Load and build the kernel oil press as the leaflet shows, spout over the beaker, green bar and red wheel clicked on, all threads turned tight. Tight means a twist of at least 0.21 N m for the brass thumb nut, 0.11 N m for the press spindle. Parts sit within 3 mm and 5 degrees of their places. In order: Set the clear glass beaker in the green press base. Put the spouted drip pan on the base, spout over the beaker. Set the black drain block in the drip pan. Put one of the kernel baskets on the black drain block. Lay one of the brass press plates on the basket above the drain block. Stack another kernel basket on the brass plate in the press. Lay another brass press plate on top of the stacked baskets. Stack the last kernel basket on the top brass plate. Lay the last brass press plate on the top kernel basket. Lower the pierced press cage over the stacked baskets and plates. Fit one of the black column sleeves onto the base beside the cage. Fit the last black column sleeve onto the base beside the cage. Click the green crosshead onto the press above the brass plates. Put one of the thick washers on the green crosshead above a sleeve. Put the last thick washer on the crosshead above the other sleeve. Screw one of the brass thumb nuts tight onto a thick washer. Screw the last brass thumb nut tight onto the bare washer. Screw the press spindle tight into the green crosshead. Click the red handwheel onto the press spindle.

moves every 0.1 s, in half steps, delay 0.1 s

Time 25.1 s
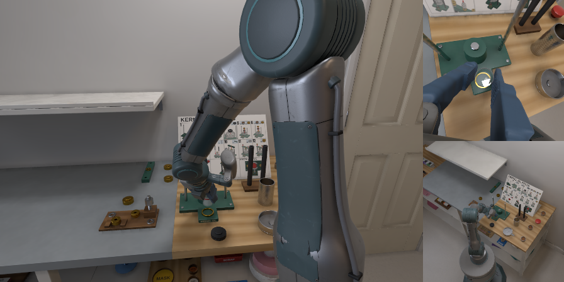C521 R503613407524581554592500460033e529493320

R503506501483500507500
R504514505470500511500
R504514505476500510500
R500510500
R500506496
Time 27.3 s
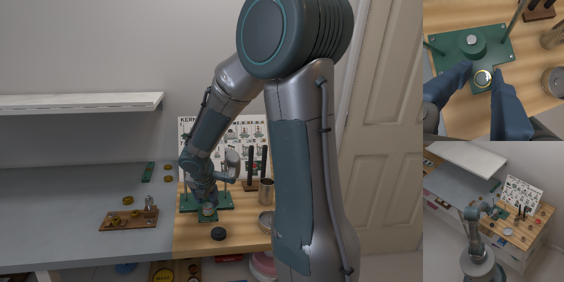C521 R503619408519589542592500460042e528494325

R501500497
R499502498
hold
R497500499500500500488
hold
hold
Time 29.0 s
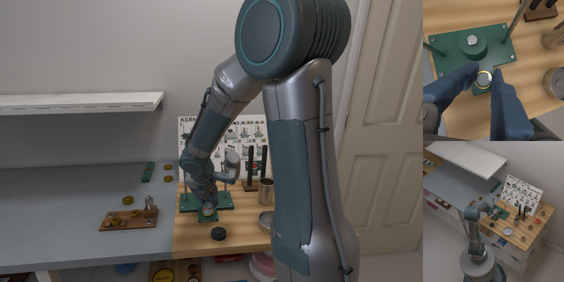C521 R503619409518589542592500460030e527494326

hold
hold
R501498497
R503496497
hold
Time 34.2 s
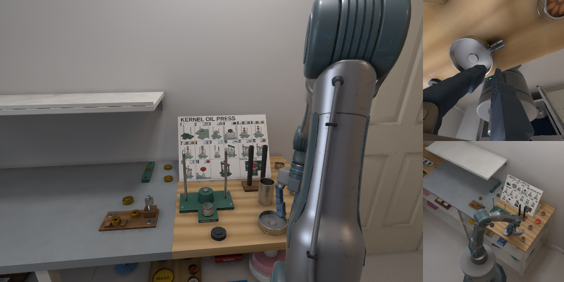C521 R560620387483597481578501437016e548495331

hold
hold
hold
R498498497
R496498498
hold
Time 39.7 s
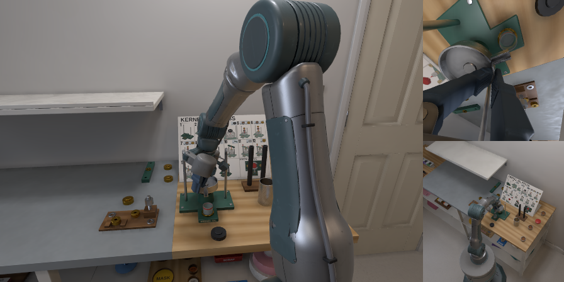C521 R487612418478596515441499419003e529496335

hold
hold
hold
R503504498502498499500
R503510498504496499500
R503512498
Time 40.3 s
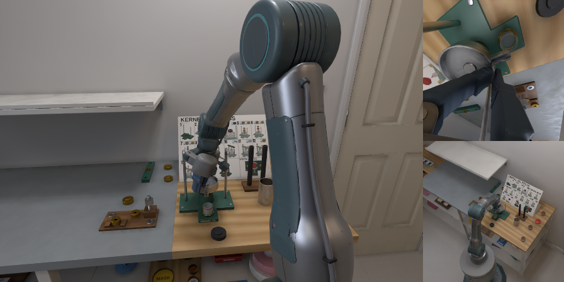C521 R487612418478596515441499419003e529496335

R500508497
R500506500
R498506501
R500506500
R502508499
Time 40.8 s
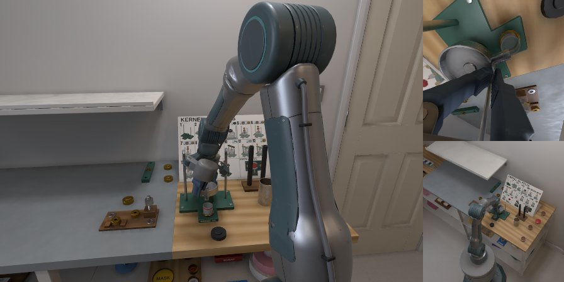C521 R487615418478596516442500419003e529496336

hold
hold
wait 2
R502498499500500500510
R502498499500500500507
hold
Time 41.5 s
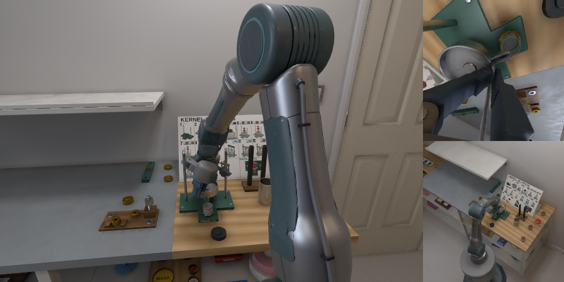C521 R487616418478596516442500419003e528497337

hold
hold
R500498497
R499498496
hold
hold
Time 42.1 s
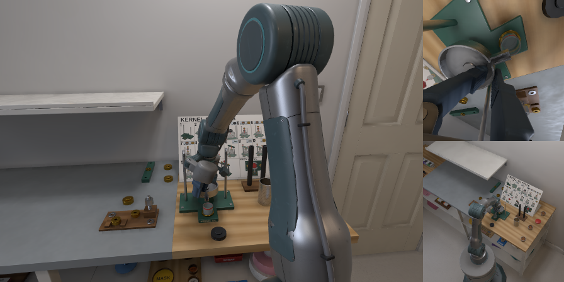C521 R487616418478596516442500419013e528497337

hold
R500468497
R503442493499500498500
R512444476495500494500
R523468454488500487540
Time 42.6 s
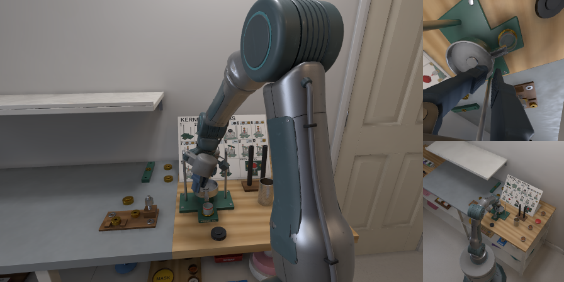C521 R487609417479597515442500419013e530496333

R536488424477500472540
R545498401469502460540
R547516392464502452539
R546534393462504448500
R543550402463506448500
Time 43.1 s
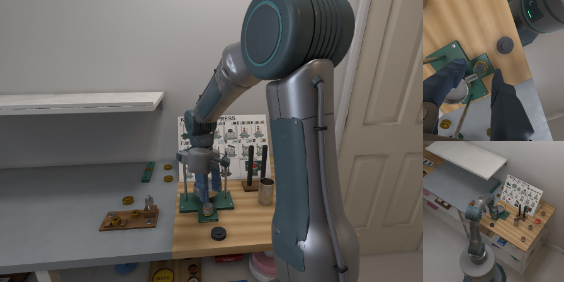C521 R497609395509599492441499419053e529494328

R581554445495506442500
R531552431474504464500
R520544453482502476500
R510526476
hold
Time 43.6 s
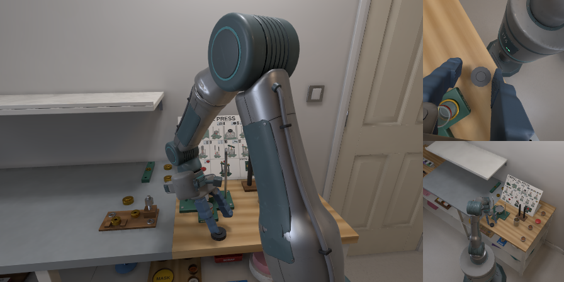C521 R505622378539587470438501422060e518499339

hold
hold
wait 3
R502500499
hold
hold
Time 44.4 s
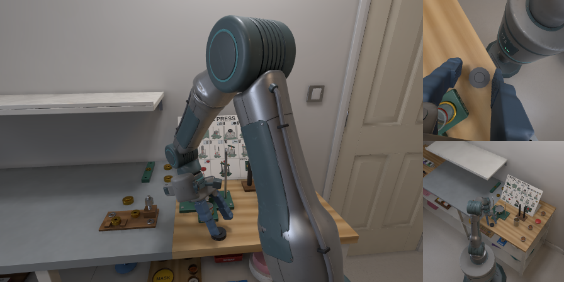C521 R505622378539587470438500422060e517500340

hold
R505508496499500498500
R505518494
R504524495
R502520496
R502516499
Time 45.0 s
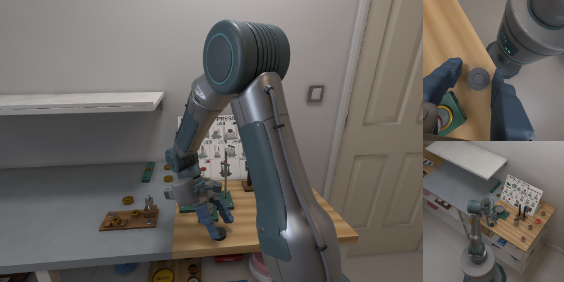C521 R505626377540586469438500422060e516501342

R503510500
R504506502
R504500502501500502479
hold
hold
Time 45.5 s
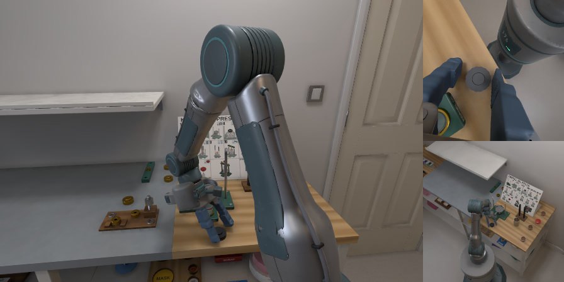C521 R506629377539586469438500422057e515502344

hold
hold
hold
R502488499
R502472499
R500450500
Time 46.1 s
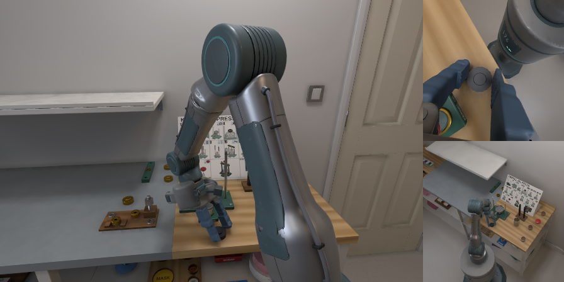C521 R506627378539587469438500422047e515502344

R498428501498500501500
R488406511
R480390523496500501500
R472388542496502501500
R471398562497506503500
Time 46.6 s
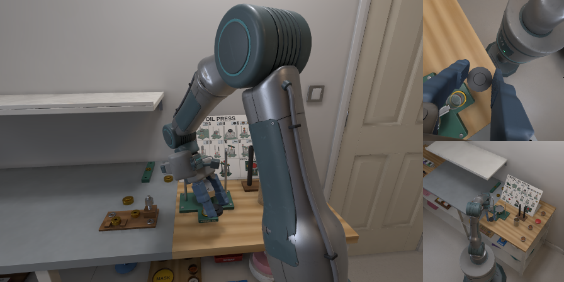C521 R502606381538587468438498422047e521498336

R474416583497510503500
R480436600497512500500
R486460610500516497500
R491482609503518497500
R494510599503518497500
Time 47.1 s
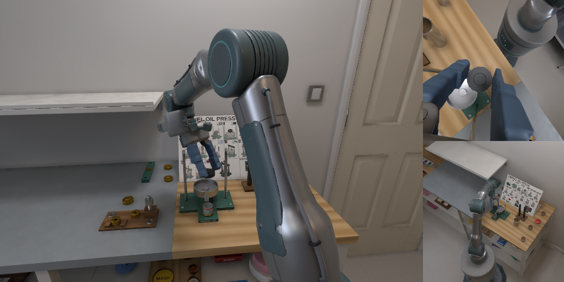C521 R496589406534586463430497429047e517503347

R495534585503516497500
R491560558503514497500
R488578531504514498500
R488574508503510500500
R491558498503506500500
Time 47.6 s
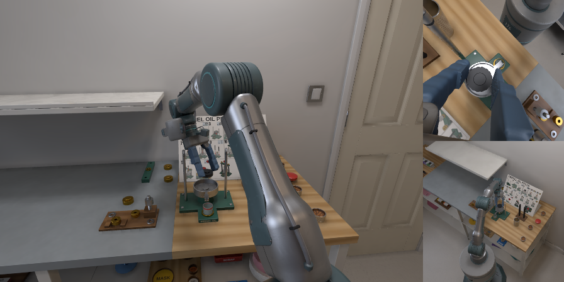C521 R493602422531586459420500439047e512515365

R496530495
hold
hold
hold
R502510497
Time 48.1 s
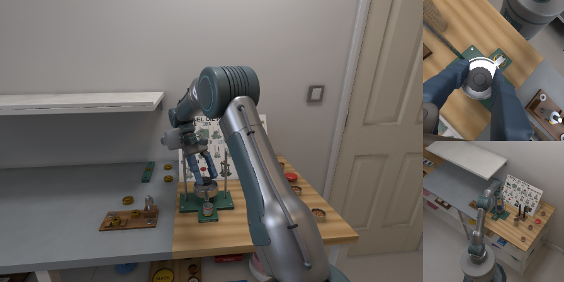C521 R492608421530586460420500441047e511517367

R505520494
R505520494
R504512495
R501508498
R501508498
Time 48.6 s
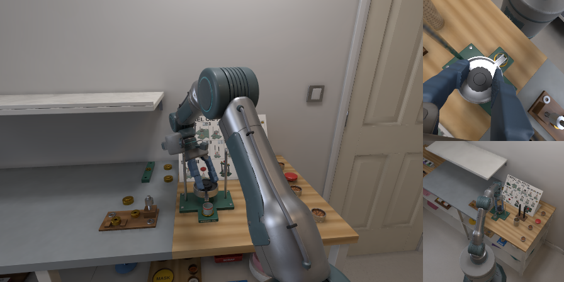C521 R493612421530586460420500441047e511517368

R501506498
R501504498
hold
hold
hold
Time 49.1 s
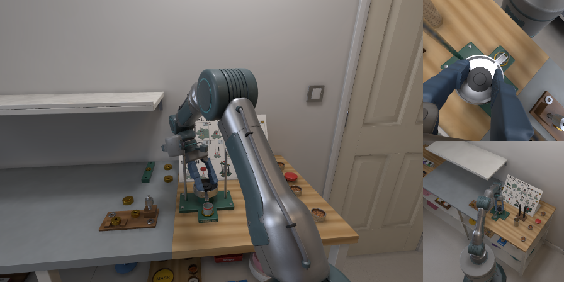C521 R492613421530586460419500441047e510518368

hold
hold
R504496498
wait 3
R500496497500500500510
R500496497500500500503
hold
hold
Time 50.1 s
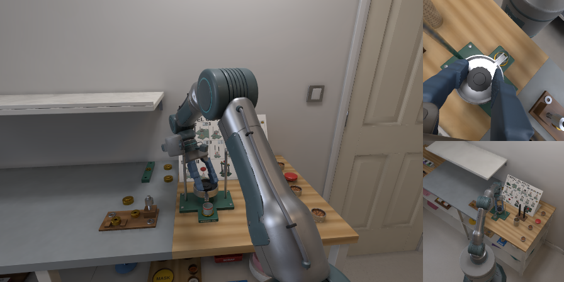C521 R492613420530586459420500441052e510518368

hold
hold
hold
hold
R502468497
R504442498502502501500
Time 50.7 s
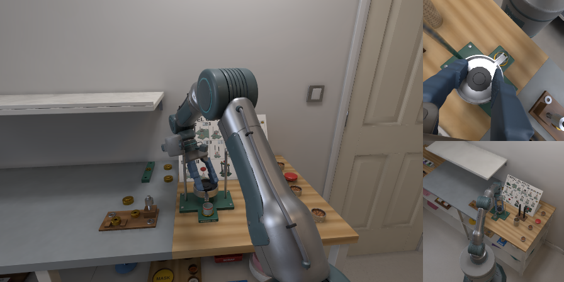C521 R492613420530586460420500441050e510518368

R507436498510506503500
R510450497520510503474
R511456493532516505500
R508460488540520506500
R504470475545526508500
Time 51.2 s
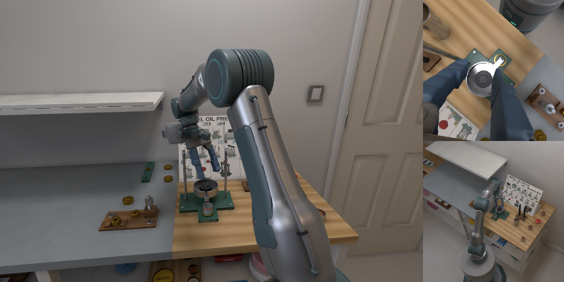C521 R494599420524593473414507449042e515509358

R498484467548528513500
R495502462551532516500
R495516465551534520500
R495532473550536523500
R498542486547534525500
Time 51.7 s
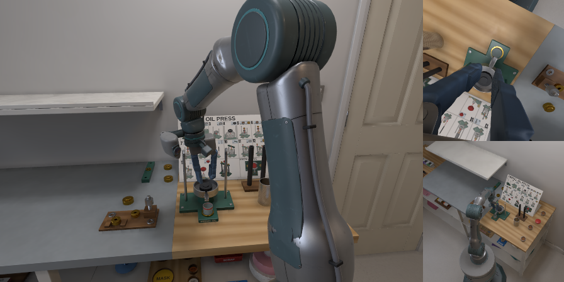C521 R493600412510599511403512480024e526495331

R499542494538528522500
R500532498526518518500
R500516500512508509500
hold
hold
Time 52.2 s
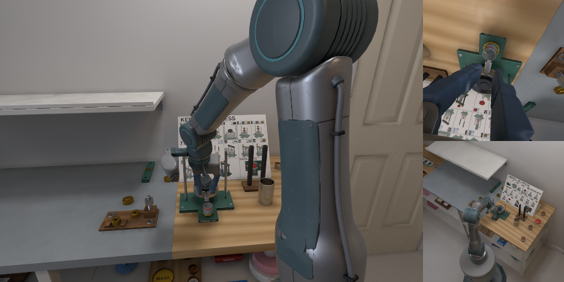C521 R493608411500594534400500500024e531493321

R504512498500496500500
R506528496502492500500
R506536496500492500500
R504532498
R502524498
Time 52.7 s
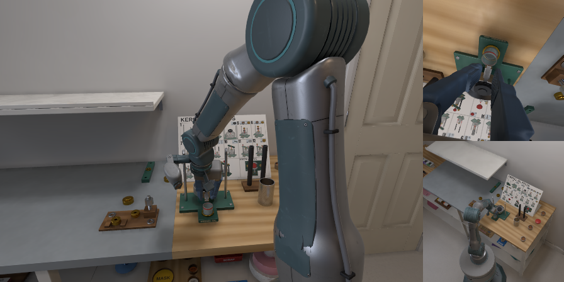C521 R493614410498594534400500495024e530493323

R502514498
R504504498
R508500498
R508498498
hold
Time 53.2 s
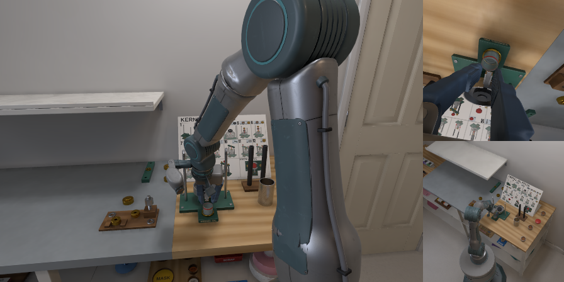C521 R494617410498594534400500495024e529494325

hold
R502496498500500500485
hold
hold
hold
hold
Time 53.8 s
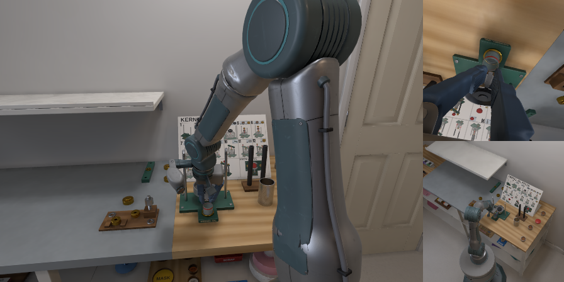C521 R495617410498594534400500495014e530494325

hold
R502498498500500500495
R504498498500498500500
R506498498500494500500
R508498499500492500500
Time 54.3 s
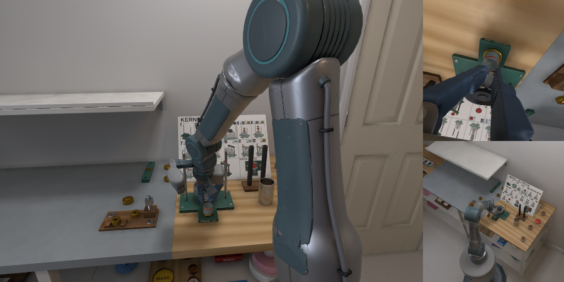C521 R495617410497594534400499493013e530494325

R508498499502494498510
R506498499502498498507
R504498498500500498500
hold
R500498500
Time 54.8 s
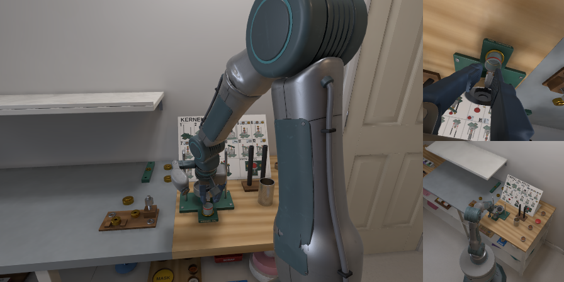C521 R496617410496594534401500489023e531493324

R496498498
R494498497
hold
R498498498
hold
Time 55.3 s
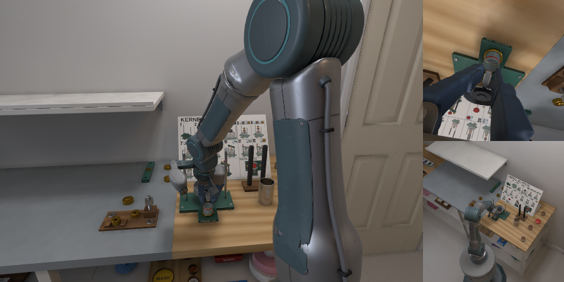C521 R495617410496594534401500489020e530493325

hold
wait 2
R502480498
R502462498
R502454498
R504460498
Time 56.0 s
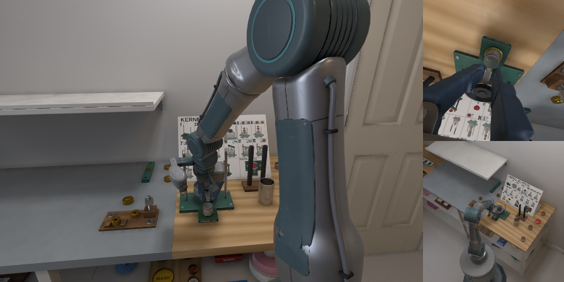C521 R495614410496594534401500489020e531493322

R524472497498500500500
R549484493496500500540
R586492489492500499500
R612496488488500499500
R628498486484500498500
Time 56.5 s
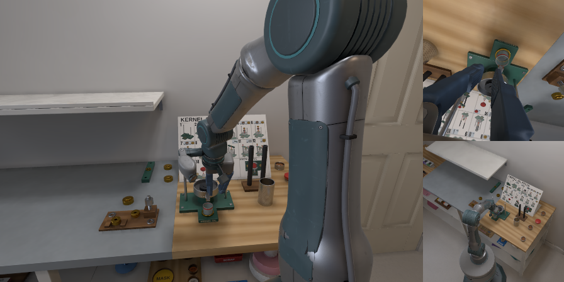C521 R504608409496595531401500489026e536492317

R631502483482500496500
R633504483480500495500
R633506486480502495500
R633510488480502495500
R633516489481500493500
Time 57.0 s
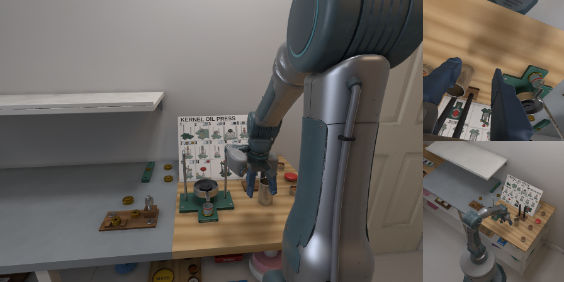C521 R537608406497599516401498489060e540492316

R631530491481500493500
R626542495482502495500
R622546496488502496500
R616542494493500495500
R595530493497500495500
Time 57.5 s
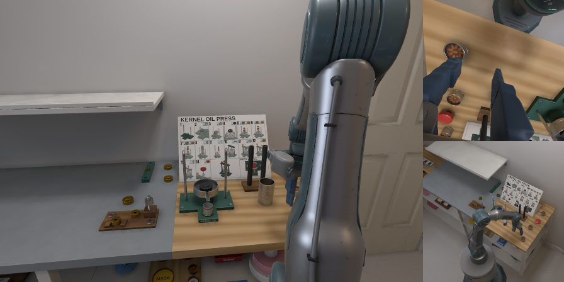C521 R570617405498600502401498489060e548495331

R566522493
R535510496
hold
hold
hold
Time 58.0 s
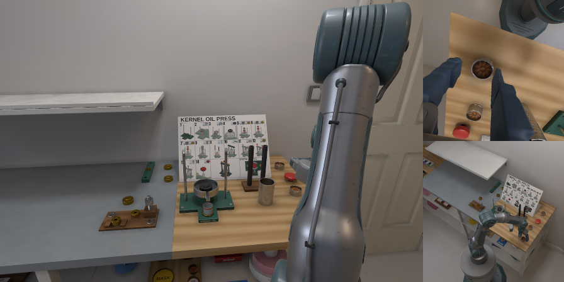C521 R585622404499600500401499489060e554497337

hold
hold
R496498498
R494498497
hold
hold
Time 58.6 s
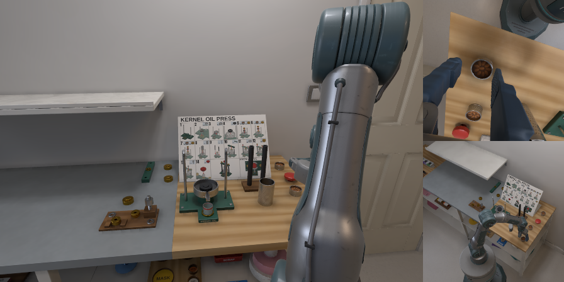C521 R585622404500600500401500489060e554497337

hold
R498508498
R498520498
R498532500
R498534500
R500526498
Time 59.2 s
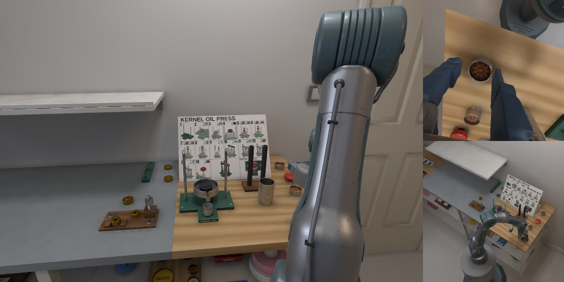C521 R585626404500600500401500489060e555498339

R502514498
R502504498
R502500498500500500478
hold
hold
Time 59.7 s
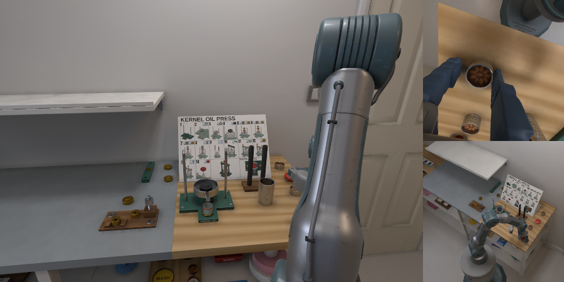C521 R585630404500600500401500489060e557499342

hold
hold
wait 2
R498496498500500500490
hold
hold
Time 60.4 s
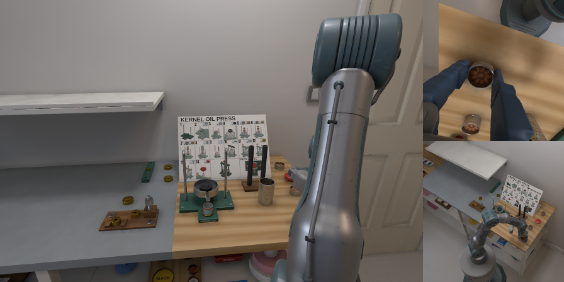C521 R585630404500600500401500489046e557499342

hold
R498498500
hold
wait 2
R498486498
R494474497
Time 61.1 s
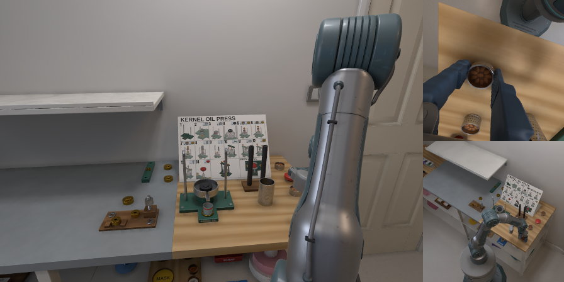C521 R585630404500600500401500489046e557499342

R476468499
R452466501
R419460504
R393454503
R377454504
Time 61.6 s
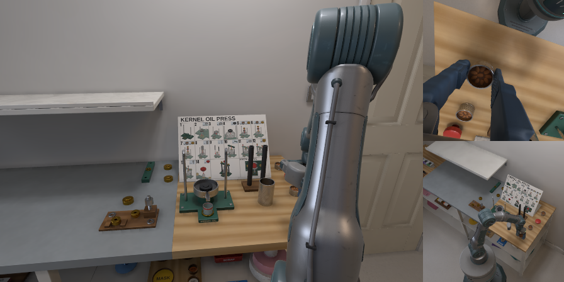C521 R576623405500600500401500489046e551497336

R372456503
R370460502
R370462501
R368466502
R368468504
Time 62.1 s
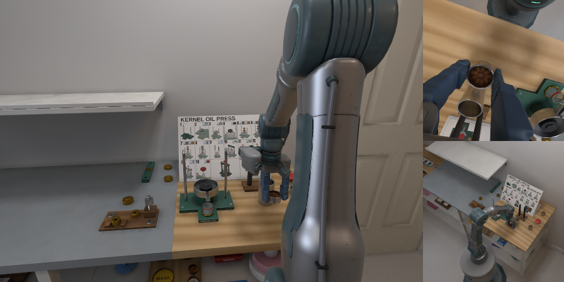C521 R544612406501600500401501489046e541494328

R368472508
R368474512
R370480524
R375484537
R391492560
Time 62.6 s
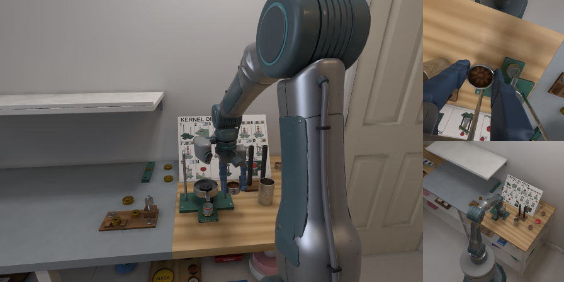C521 R510606409501600500401501489046e533494330

R410500576500500504500
R440506574
R469506558
R490502531
R499500510
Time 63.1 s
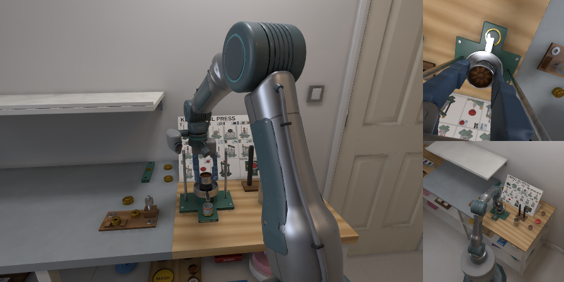C521 R489606425500600499401500489046e523501346

hold
hold
R502498500
hold
R504498500
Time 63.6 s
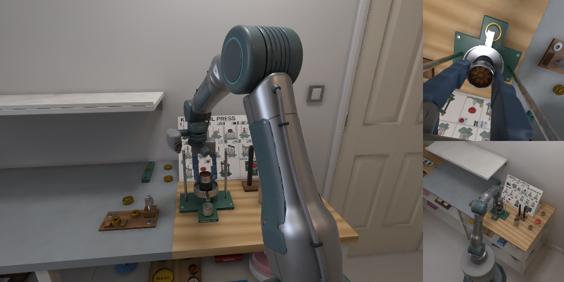C521 R489606427499600499401499489046e523502347

hold
R504496499
hold
hold
hold
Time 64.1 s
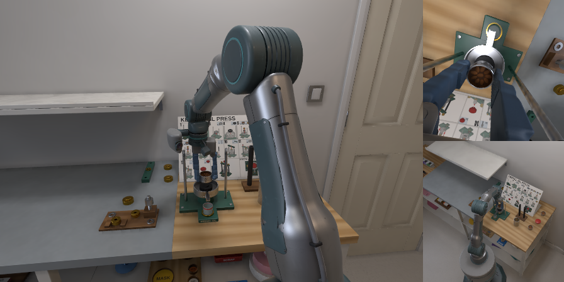C521 R489606427499600499401499489046e523502347

R501510494
R501522490
R503522492
R502512496
R502508500
R500506500
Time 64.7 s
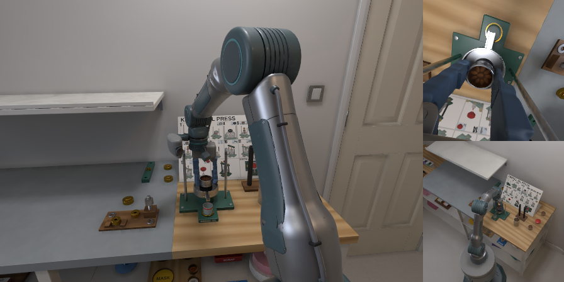C521 R489610426499600499401499489046e522502348

R500504500
R500502498
hold
hold
R500500498500500500510
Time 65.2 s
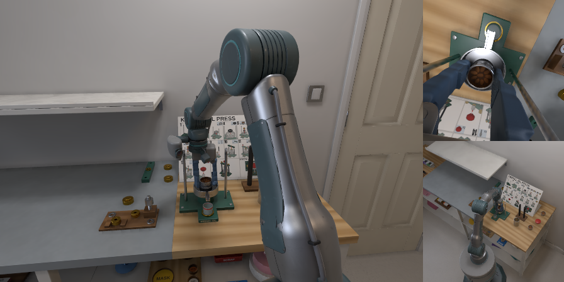C521 R489612426500600499401500489046e522503349

R500500498500500500509
hold
R502498498
hold
R500496498
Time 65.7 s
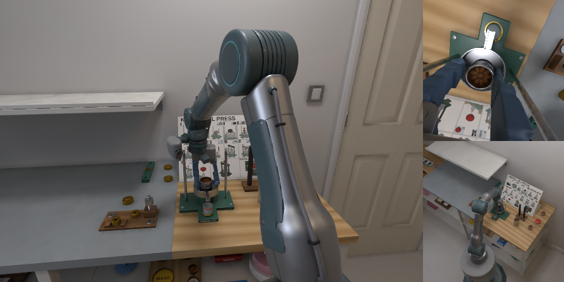C521 R489612426500600499401500489055e522503349

R498496498
hold
R500498498
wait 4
R500498496
hold
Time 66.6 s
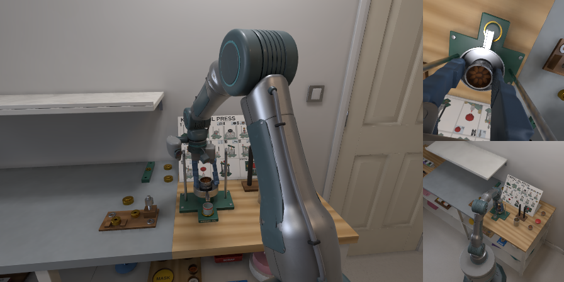C521 R489612426500600499401500489055e522503349

R502496496
hold
hold
hold
R500468498
R501440494
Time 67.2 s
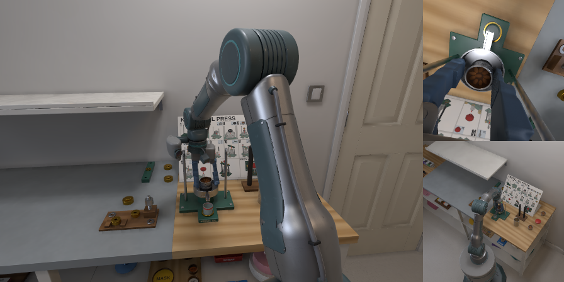C521 R489612426500600499401500489055e522502349

R496438476
R489456455500498500500
R475462431500496500500
R463458413500494502500
R447462401500490502500
